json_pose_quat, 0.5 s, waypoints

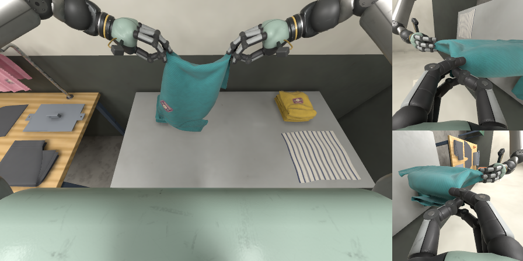R 555 -118 1374, 1 88 -47, 1 47 88, 0, tips 0 2 141, 23 -7 141, 0 16 149, -23 -7 141. L 558 102 1376, -1 -88 -47, 0 47 -88, 0, tips 0 -2 140, 23 6 141, 0 -16 149, -23 4 141. Base. Head 0 60. Camera 122 3 1648, 49 0 -87, 0 -100 0
{"right": {"position": [0.555, -0.118, 1.374], "rotation": [0.001, 0.009, 0.858, 0.513], "gripper": 0.000, "thumb": [0.000, 0.002, 0.141], "index": [0.023, -0.007, 0.141], "middle": [0.000, 0.016, 0.149], "ring": [-0.023, -0.007, 0.141]}, "left": {"position": [0.558, 0.102, 1.376], "rotation": [0.004, 0.000, -0.857, 0.515], "gripper": 0.000, "thumb": [0.000, -0.002, 0.140], "index": [0.023, 0.006, 0.141], "middle": [0.000, -0.016, 0.149], "ring": [-0.023, 0.004, 0.141]}, "base": [0.000, 0.000, 0.000], "head": [0.001, 1.050]}

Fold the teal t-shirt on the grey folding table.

{"right": {"position": [0.556, -0.119, 1.374], "rotation": [0.001, 0.008, 0.858, 0.513], "thumb": [0.000, 0.016, 0.132], "middle": [0.000, -0.007, 0.140]}, "left": {"thumb": [0.000, -0.013, 0.132], "middle": [0.000, 0.005, 0.140]}, "base": [0.008, -0.133, -0.007], "head": [0.002, 1.047]}
